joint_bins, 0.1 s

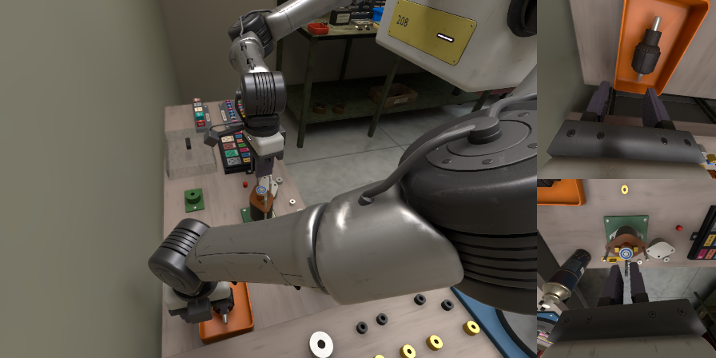R joints 63 12 -86 98 64 -92 76, 429 44 210, 0 1 -100, 16 -99 0, 14. L joints 79 31 -120 68 -86 53 -54, 589 265 102, 0 0 -100, -100 4 0, 50. Torso joints 523. Base. Camera 542 468 591, -21 -69 -69, -96 27 3

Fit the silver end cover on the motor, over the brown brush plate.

132 134 125 136 131 130 118 146 128 128 128 127 128 128 127 137 129 128 128 128
